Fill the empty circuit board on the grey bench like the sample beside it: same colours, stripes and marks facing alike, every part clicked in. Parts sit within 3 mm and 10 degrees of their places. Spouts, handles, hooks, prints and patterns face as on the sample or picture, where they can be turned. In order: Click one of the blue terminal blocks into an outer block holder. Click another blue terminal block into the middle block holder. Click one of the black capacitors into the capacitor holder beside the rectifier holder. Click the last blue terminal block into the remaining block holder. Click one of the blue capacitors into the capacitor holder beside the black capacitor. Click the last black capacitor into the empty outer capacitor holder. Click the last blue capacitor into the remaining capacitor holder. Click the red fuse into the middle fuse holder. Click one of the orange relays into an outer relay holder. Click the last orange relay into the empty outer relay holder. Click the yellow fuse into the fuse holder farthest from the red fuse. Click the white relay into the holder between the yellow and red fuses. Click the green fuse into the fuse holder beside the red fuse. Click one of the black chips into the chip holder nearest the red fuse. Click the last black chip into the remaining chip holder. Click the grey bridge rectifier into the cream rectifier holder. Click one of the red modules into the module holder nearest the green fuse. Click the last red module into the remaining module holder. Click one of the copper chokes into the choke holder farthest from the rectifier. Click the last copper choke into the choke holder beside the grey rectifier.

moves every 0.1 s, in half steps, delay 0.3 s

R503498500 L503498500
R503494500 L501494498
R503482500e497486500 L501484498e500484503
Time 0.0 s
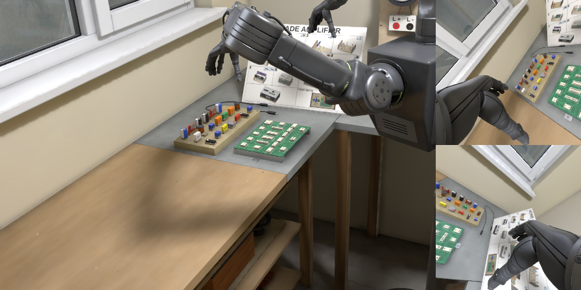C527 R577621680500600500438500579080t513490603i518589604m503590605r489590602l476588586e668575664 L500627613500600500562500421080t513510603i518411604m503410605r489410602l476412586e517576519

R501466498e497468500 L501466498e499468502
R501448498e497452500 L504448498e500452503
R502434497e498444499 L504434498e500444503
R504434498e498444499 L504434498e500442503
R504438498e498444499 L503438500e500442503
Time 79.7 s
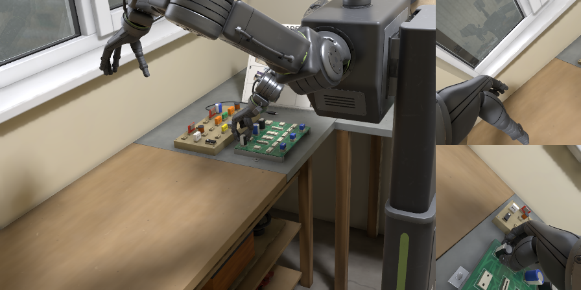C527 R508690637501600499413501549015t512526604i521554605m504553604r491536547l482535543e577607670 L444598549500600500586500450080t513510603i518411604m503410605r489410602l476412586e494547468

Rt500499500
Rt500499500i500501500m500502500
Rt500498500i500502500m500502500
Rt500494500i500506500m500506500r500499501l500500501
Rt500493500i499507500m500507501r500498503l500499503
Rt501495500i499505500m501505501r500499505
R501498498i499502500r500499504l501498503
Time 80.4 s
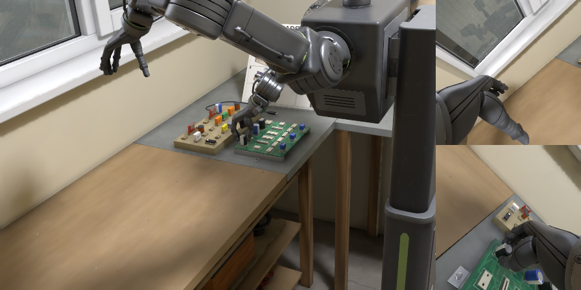C527 R508690637501600499413502549021t512523604i521557605m504556605r491536547l482535543e577607670 L444598549500600500586500450080t513510603i518411604m503410605r489410602l476412586e494547468

R501496498l501499503
R501484498i500499500r500500502
R502468501r500500502
R499440509500502500500l500500502
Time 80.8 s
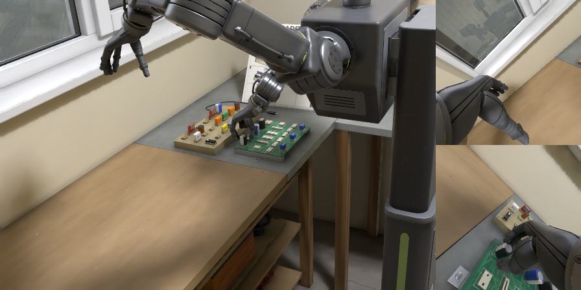C527 R508690637501600499413502549033t512517604i520563605m505562606r491534552l482533547e577607670 L444598549500600500586500450080t513510603i518411604m503410605r489410602l476412586e494547468

R494422525500506500500r500500502e515448513
R483432559500514500500e515452510
R473458591500522500500
R465482617500528500500r500500501
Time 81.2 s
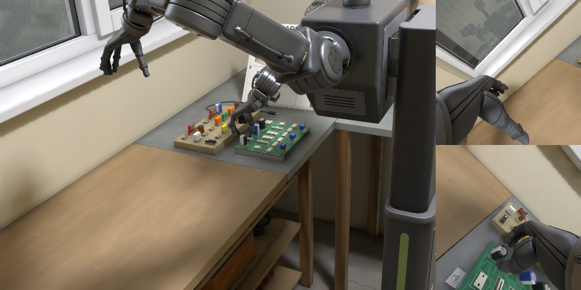C527 R507684638501600499413502549032t513517604i520562605m505562606r492534554l482533549e578605671 L444598549500600500586500450080t513510603i518411604m503410605r489410602l476412586e494547468

R461494629502532501500
R460498633502532501500
R460498633502532501500e485494497
R460498633502532501500e473498493
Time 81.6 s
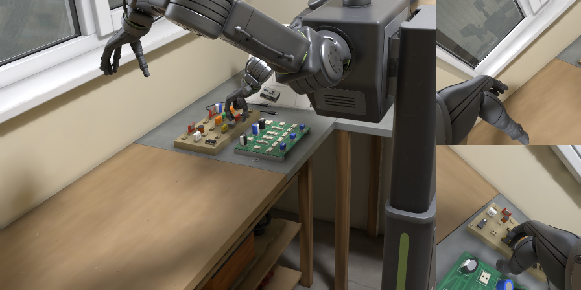C527 R503678652501600499419502559032t513517604i520562605m505562606r492534555l482533550e580599673 L444598549500600500586500450080t513510603i518411604m503410605r489410602l476412586e494547468

R460498633502532501500e467500492
R460498633503534502500e458504487
R460498633503532502500
R463498630503532502500
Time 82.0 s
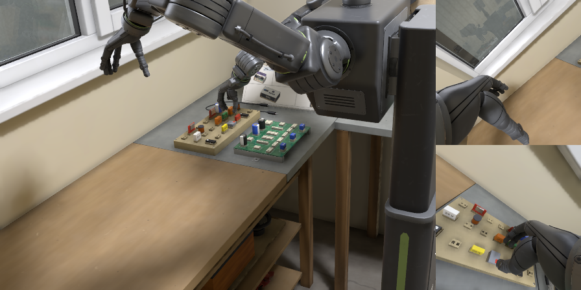C527 R497678674501600498431502572032t513517604i520562605m505562606r492534556l482533550e579598672 L444598549500600500586500450080t513510603i518411604m503410605r489410602l476412586e494547468

R464500621502530501500
R473506591502524501500
R484514557
R493514527
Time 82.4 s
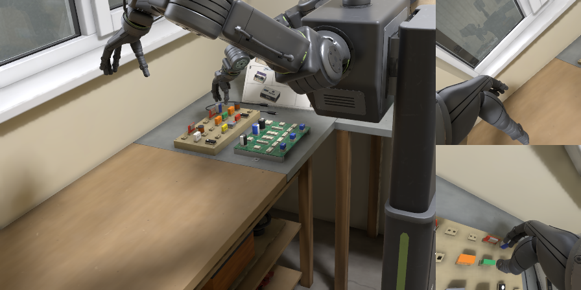C527 R490677695500600499445501583032t513517604i520562605m505562606r492534556l482533550e573599670 L444598549500600500586500450080t513510603i518411604m503410605r489410602l476412586e494547468

hold
hold
hold
hold
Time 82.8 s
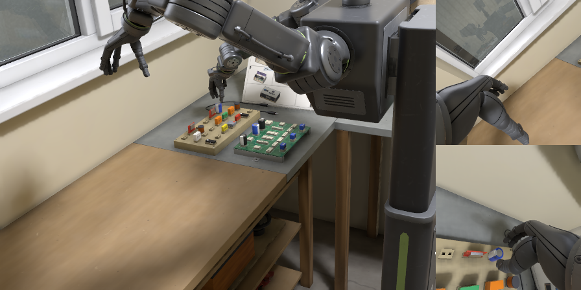C527 R487679704500600499452501588032t513517604i520562605m505562606r492534556l482533550e566602667 L444598549500600500586500450080t513510603i518411604m503410605r489410602l476412586e494547468

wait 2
R502510497
R502522497
R501532498500498500500
R501536498
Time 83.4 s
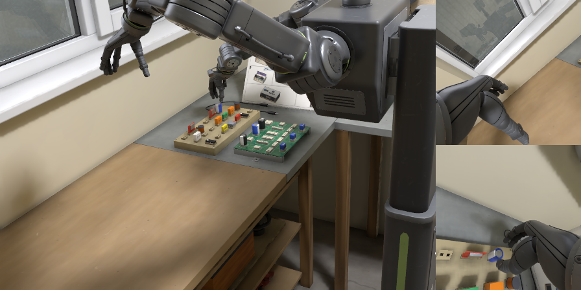C527 R487680705500600500452500588032t513517604i520562605m505562606r492534556l482533550e566602667 L444598549500600500586500450080t513510603i518411604m503410605r489410602l476412586e494547468

R503534500
R503528500
hold
hold
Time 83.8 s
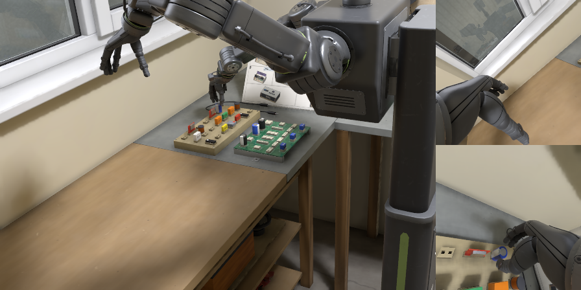C527 R487684705500600499451501587032t513517604i520562605m505562606r492534556l482533550e564605666 L444598549500600500586500450080t513510603i518411604m503410605r489410602l476412586e494547468

hold
hold
Rt500502500i500497500m500497500
Rt500505500i500494500m500494500
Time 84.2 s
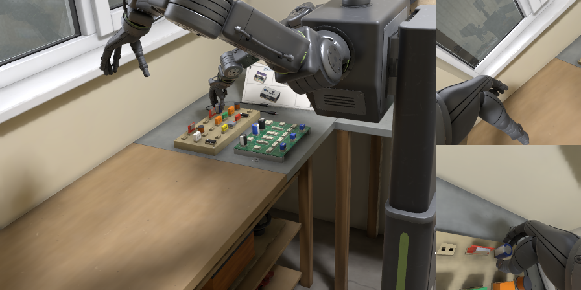C527 R487688705500600499451501587032t513517604i520562605m505562606r492534556l482533550e563607665 L444598549500600500586500450080t513510603i518411604m503410605r489410602l476412586e494547468

hold
Rt500504500i500494500m500494500
Rt500504500i500494500m500494500
Ri500494500m500494500
Rt500501500i499498499m500499499
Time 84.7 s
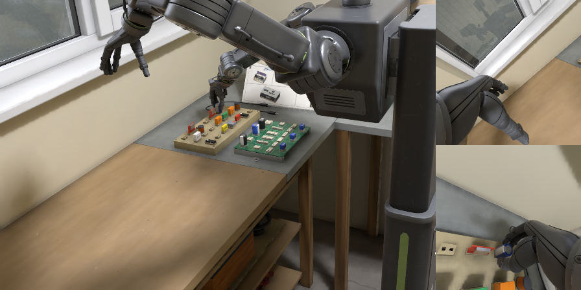C527 R487688705500600499451500587023t513521604i520556605m505556606r492534556l482533550e563608665 L444598549500600500586500450080t513510603i518411604m503410605r489410602l476412586e494547468

Rt500506499i499497499m500498498r500500499l500500499
Rt501511497i499496498m500496497r500500497l501500498
hold
R504496498t501511497i499494498m500494498l501501498
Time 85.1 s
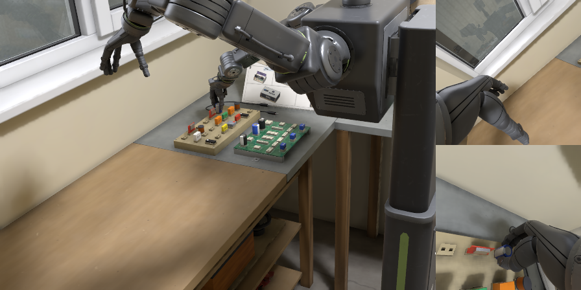C527 R487688705500600500451500587019t513521605i520553606m505553606r492534556l482533550e563607665 L444598549500600500586500450080t513510603i518411604m503410605r489410602l476412586e494547468

R504484498r500500498l501500498
R502468497502496501500r500500498
R508448486500480500500r500500498l500500498e527462521
R515436471500458500500e549452532
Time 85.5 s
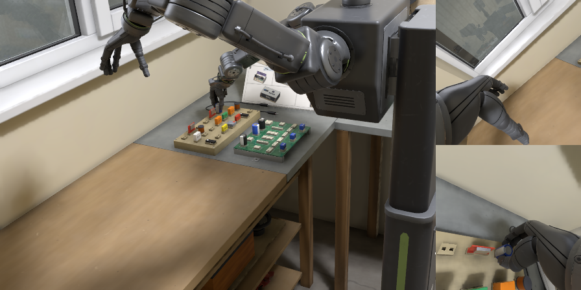C527 R487688705500600499451500587017t513523604i520553605m505553605r492534553l482533548e563608665 L444598549500600500586500450080t513510603i518411604m503410605r489410602l476412586e494547468

R524444456500434500500r500500498l500500498e564450535
R528464442500412500500
R533482432500400500500
R534492431500394500500r500501498l500501499
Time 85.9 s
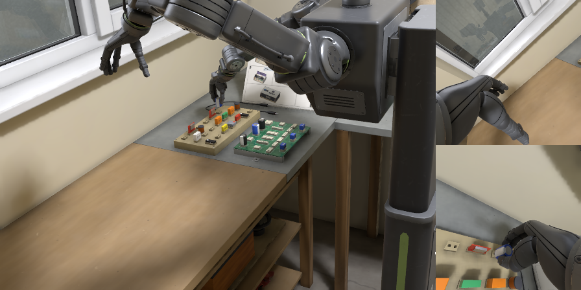C527 R488680702500600500440500580017t513523604i520553605m505553605r492534551l482533545e567603668 L444598549500600500586500450080t513510603i518411604m503410605r489410602l476412586e494547468

R534496431499392502500
R532496430499390502500
R532496430499390502500
R530496429498390503500
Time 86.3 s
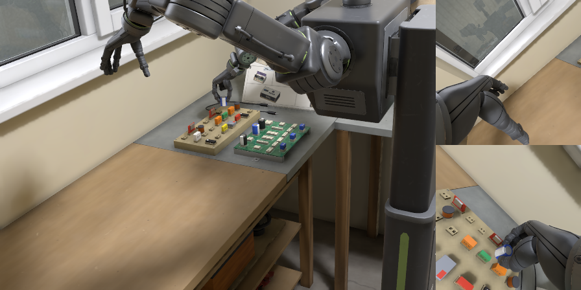C527 R493677692501600500408501539017t513523604i520553605m505553605r492534548l482534544e578597672 L444598549500600500586500450080t513510603i518411604m503410605r489410602l476412586e494547468

R530496429498390503500
R530496429498390503500
R532496427496390502500e481526492
R532496427497388500500
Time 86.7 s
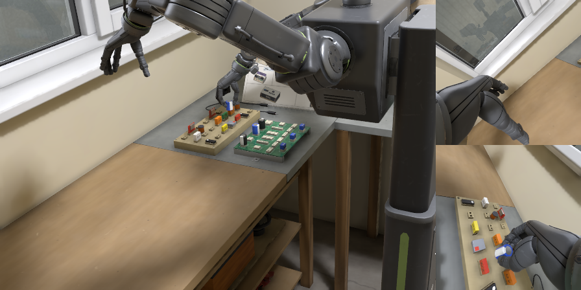C527 R498677681502600501402502481017t513523604i520553605m505553605r492534548l482534544e585600673 L444598549500600500586500450080t513510603i518411604m503410605r489410602l476412586e494547468

R533496428497388500500
R533498428497390500500
R533498428497390500500e449510486
R533500428498390499500e443504484
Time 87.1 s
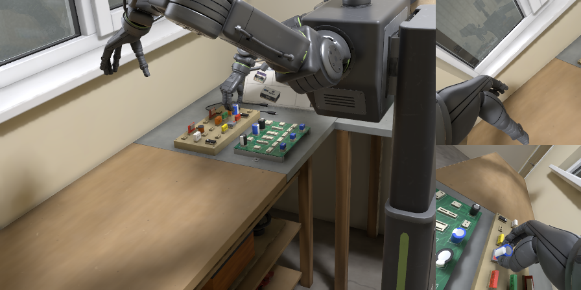C527 R503677670501600501429502429017t513523604i520553605m505553605r492534548l482534544e584605672 L444598549500600500586500450080t513510603i518411604m503410605r489410602l476412586e494547468

R533504428498390499500e434488483
R532508430498390499500e429472480
R531522431498394499500e418468474
R529536437498404499500e419472470
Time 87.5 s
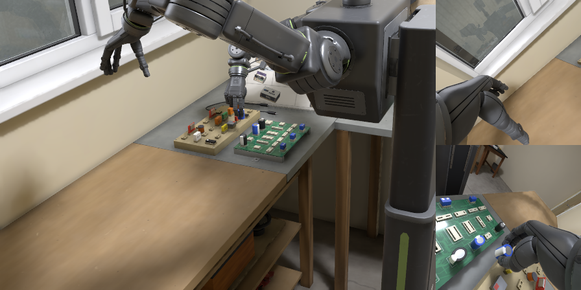C527 R507677659500600501481501402017t513523604i520553605m505553605r492534548l482534544e578607671 L444598549500600500586500450080t513510603i518411604m503410605r489410602l476412586e494547468

R522544454498428499500e429484470
R517544473501456498500e451500476
R509532487500478500500e468504483
R506518495e487506491
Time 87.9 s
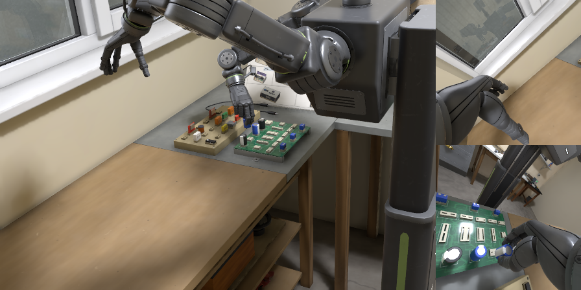C527 R512681649500600500537501407017t513523604i520553605m505553605r492534548l482534544e567603668 L444598549500600500586500450080t513510603i518411604m503410605r489410602l476412586e494547468

hold
hold
hold
R500504500502506501500
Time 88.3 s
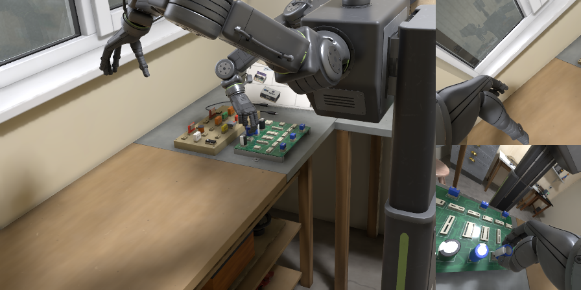C527 R513686646500600500549500413017t513523604i520553605m505553605r492534548l482534544e561602665 L444598549500600500586500450080t513510603i518411604m503410605r489410602l476412586e494547468

R502508501503510502500
R502510501
R502510501
R502508501
R501508498m500495499r500501499l500501499
